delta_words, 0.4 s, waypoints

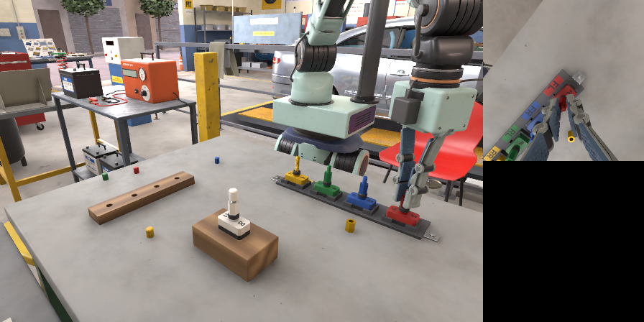R 282 256 452, 0 100 0, 25 0 -97, 13. Base. Camera 1201, 0 39 92, 100 1 0

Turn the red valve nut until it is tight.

R down 1 cw 54 close 13
